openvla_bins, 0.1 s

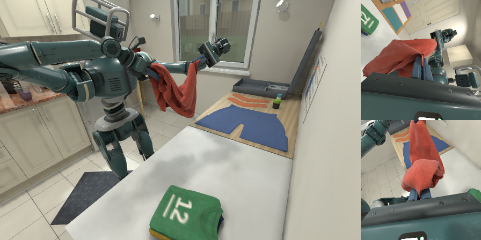R -102 -186 692, 65 30 70, 59 37 -71, 5. L 69 -269 755, -75 55 -38, -54 -83 -13, 3. Base. Camera 1460, -3 -87 -49

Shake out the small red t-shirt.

128 131 129 127 125 128 6 126 123 125 121 134 118 1 128 128 128
